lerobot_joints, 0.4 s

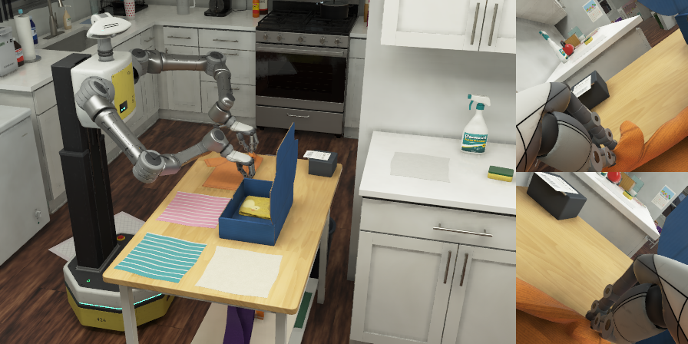R joints 47 33 -65 98 11 -72 76, 700 -81 46, 16 0 -99, 99 3 16, 0, tips 19 51 132, 27 55 136, 5 46 131, -11 51 132. L joints 71 51 -82 106 -156 64 -90, 667 129 85, 27 -2 -96, -96 4 -27, 0, tips 17 -42 134, 26 -54 136, 6 -53 135, -11 -51 132. Torso joints 740. Base. Camera 1223 -2333 1245, -19 87 -45, 98 21 0
{"right_j1.pos": 46.8, "right_j2.pos": 33.0, "right_j3.pos": -65.4, "right_j4.pos": 98.2, "right_j5.pos": 10.8, "right_j6.pos": -71.6, "right_j7.pos": 75.8, "right_grip.pos": 0, "right_thumb_x.pos": 18.8, "right_thumb_y.pos": 51.2, "right_thumb_z.pos": 132.2, "right_index_x.pos": 27.0, "right_index_y.pos": 55.1, "right_index_z.pos": 136.1, "right_middle_x.pos": 5.5, "right_middle_y.pos": 45.8, "right_middle_z.pos": 130.8, "right_ring_x.pos": -11.2, "right_ring_y.pos": 51.4, "right_ring_z.pos": 131.5, "left_j1.pos": 71.0, "left_j2.pos": 50.6, "left_j3.pos": -82.4, "left_j4.pos": 106.5, "left_j5.pos": -156.3, "left_j6.pos": 64.2, "left_j7.pos": -90.2, "left_grip.pos": 0, "left_thumb_x.pos": 17.2, "left_thumb_y.pos": -42.5, "left_thumb_z.pos": 134.5, "left_index_x.pos": 26.3, "left_index_y.pos": -54.0, "left_index_z.pos": 135.6, "left_middle_x.pos": 6.1, "left_middle_y.pos": -53.0, "left_middle_z.pos": 135.0, "left_ring_x.pos": -11.1, "left_ring_y.pos": -51.2, "left_ring_z.pos": 131.6, "t1.pos": 740.3, "forward.pos": 0.0, "left.pos": 0.0, "turn_left.pos": 0.0}

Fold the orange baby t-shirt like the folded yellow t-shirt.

{"right_j1.pos": 45.7, "right_j2.pos": 32.2, "right_j3.pos": -66.0, "right_j4.pos": 99.0, "right_j5.pos": 5.6, "right_j6.pos": -74.9, "right_j7.pos": 80.2, "right_grip.pos": 0, "right_thumb_x.pos": 22.2, "right_thumb_y.pos": 80.1, "right_thumb_z.pos": 115.3, "right_index_x.pos": 18.7, "right_index_y.pos": 31.4, "right_index_z.pos": 124.2, "right_middle_x.pos": 5.7, "right_middle_y.pos": 44.0, "right_middle_z.pos": 129.5, "right_ring_x.pos": -11.2, "right_ring_y.pos": 52.1, "right_ring_z.pos": 131.2, "left_j1.pos": 71.0, "left_j2.pos": 50.5, "left_j3.pos": -82.4, "left_j4.pos": 106.5, "left_j5.pos": -156.4, "left_j6.pos": 64.2, "left_j7.pos": -90.1, "left_grip.pos": 0, "left_thumb_x.pos": 21.8, "left_thumb_y.pos": -80.5, "left_thumb_z.pos": 114.2, "left_index_x.pos": 18.5, "left_index_y.pos": -31.2, "left_index_z.pos": 123.7, "left_middle_x.pos": 5.6, "left_middle_y.pos": -42.0, "left_middle_z.pos": 128.7, "left_ring_x.pos": -11.1, "left_ring_y.pos": -51.2, "left_ring_z.pos": 131.6, "t1.pos": 740.5, "forward.pos": -0.1, "left.pos": 0.0, "turn_left.pos": 0.0}
